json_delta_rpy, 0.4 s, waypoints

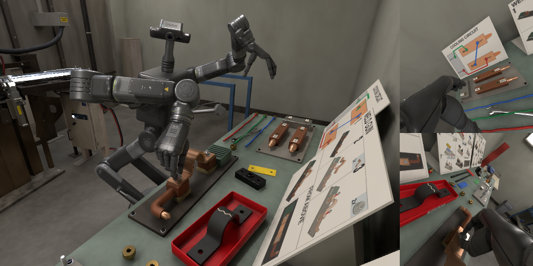R 334 -601 81, 0 0 -100, -11 -99 0, 5, tips 15 33 124, 16 60 125, 7 45 62, -10 43 56, -22 42 51. L 502 -45 266, 0 0 -100, -100 0 0, 96, tips 15 12 123, 21 -106 124, 4 -106 125, -13 -107 122, -28 -104 102. Base. Camera 538 -1095 437, -25 88 -40, 96 28 1

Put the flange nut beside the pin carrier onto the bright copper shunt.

{"right": {"position": {"x": -0.9, "y": 0.1, "z": -1.1}, "rotation": {"roll": 0.3, "pitch": 0.5, "yaw": -45.8}, "grip": 0.00, "thumb": {"thumb_x": 2.1, "thumb_y": 10.7, "thumb_z": -3.1}, "index": {"index_x": 1.6, "index_y": -11.3, "index_z": -3.8}, "middle": {"middle_x": 0.0, "middle_y": 0.0, "middle_z": -0.1}, "ring": {"ring_x": -0.5, "ring_y": -0.5, "ring_z": 0.6}, "little": {"little_x": 0.7, "little_y": -0.8, "little_z": 0.7}}, "left": {"position": {"x": -0.2, "y": 0.0, "z": 0.4}}, "base": {"forward": 0.2, "left": -0.1, "turn_left": 0.0}}
